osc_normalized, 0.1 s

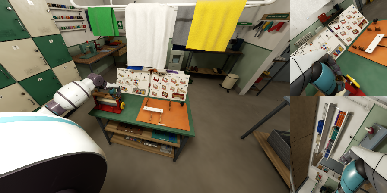R 396 -561 411, 91 39 15, 39 -92 3, 119, tips 21 -14 152, 30 130 154, 6 130 155. L 522 685 192, 1 0 -100, -100 -4 -1, 16, tips 26 -41 152, 31 -79 154, 6 -74 154. Base. Head 37 39. Camera 133 53 750, 62 47 -63, 61 -79 0

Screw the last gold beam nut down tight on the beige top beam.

[0.000, 0.000, 0.000, 0.000, 0.000, 0.000, -1.00, 0.000, 0.000, 0.000, 0.000, 0.000, 0.000, 0.000, 0.000, 0.000, 0.000, 0.000, 0.000, 0.003, 0.018, -0.132, 0.99, 0.000, 0.000, 0.000, 0.000, 0.000, 0.000, 0.000, 0.000, 0.000, 0.000, 0.000, 0.000, 0.000, 0.000]
